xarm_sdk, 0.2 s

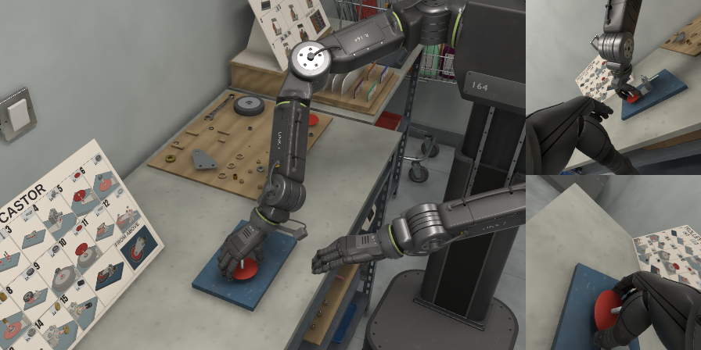R 621 -375 35, -6 -11 -99, 90 -43 -1, 62, tips 12 2 104, 18 76 105, 3 78 105, -11 73 102, -23 73 92. L 589 -168 119, 12 -27 -96, -41 87 -29, 81, tips 13 10 103, 18 -89 104, 3 -90 105, -11 -90 102, -24 -88 86. Base. Camera 1316 101 938, -68 -41 -61, -52 85 0
right.set_servo_cartesian([621.2, -375.0, 34.8, -179.5, 7.5, 64.9])
right.set_gripper_position(650)
right.move_thumb(12.4, 2.4, 103.9)
right.move_index(17.6, 75.7, 105.2)
right.move_middle(3.4, 77.6, 105.1)
right.move_ring(-10.8, 73.1, 102.0)
right.move_little(-23.0, 73.2, 91.7)
left.set_servo_cartesian([588.7, -167.7, 119.4, -163.0, -0.1, -154.9])
left.set_gripper_position(850)
left.move_thumb(12.6, 10.4, 103.3)
left.move_index(17.7, -89.1, 104.2)
left.move_middle(3.3, -89.6, 105.2)
left.move_ring(-10.5, -90.1, 102.1)
left.move_little(-23.7, -87.9, 85.7)
base.move(0.0, 0.0, 0.0)

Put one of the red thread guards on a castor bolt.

right.set_servo_cartesian([621.0, -375.6, 28.9, -179.6, 7.5, 64.8])
right.set_gripper_position(495)
right.move_thumb(12.6, 6.5, 104.3)
right.move_index(17.5, 74.5, 105.3)
right.move_middle(3.4, 76.3, 104.8)
right.move_ring(-10.3, 71.2, 102.0)
right.move_little(-23.5, 72.9, 91.3)
left.set_servo_cartesian([588.6, -167.6, 119.5, -163.0, -0.1, -154.9])
